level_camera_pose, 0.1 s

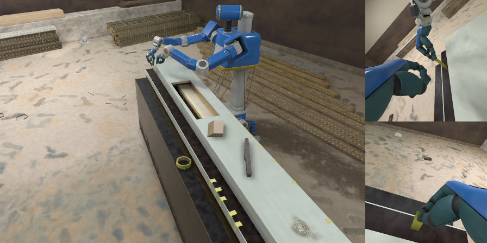R -284 989 2527, 20 91 -36, -98 17 -12, 0, tips 16 39 124, 18 51 126, 6 45 63. L -194 943 2363, -10 99 9, 71 14 -70, 0, tips 33 -78 94, 29 -110 121, 5 -40 64. Base. Camera 1786, 0 54 84, 100 0 0
R429747882520591464402517488000t500500500i500500500m500500500 L451736841490599509571514430000t500500500i500500500m500500500 B500500500

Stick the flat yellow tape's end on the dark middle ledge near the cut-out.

R429747881520591464402517489000t502511497i501489495 L452736840490599510571514430000m501500500 B500492500
